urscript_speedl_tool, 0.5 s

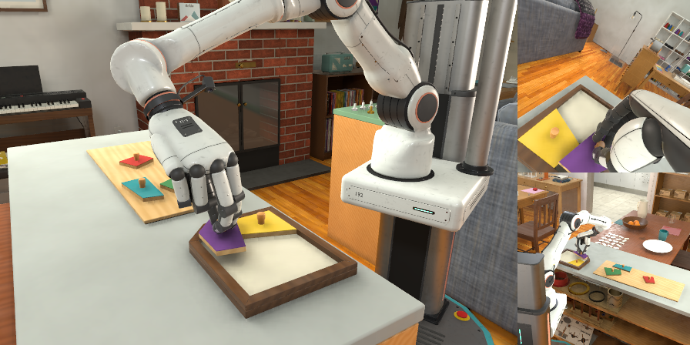R -67 303 624, 13 99 3, 60 -6 -80, 5, tips 21 51 177, 33 78 178, 8 78 177, -14 60 80, -31 60 72. Camera 369, 0 34 94, 100 1 0

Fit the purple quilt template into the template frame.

speedl(in_tool([0.003, -0.003, 0.011, -0.04, 0.03, -0.05]), a=5)
rq_move(255)
set_thumb([0.000, 0.000, 0.000])
set_index([0.000, 0.000, 0.000])
set_middle([0.000, 0.000, 0.000])
set_ring([0.000, 0.000, 0.000])
set_little([0.000, 0.000, 0.000])
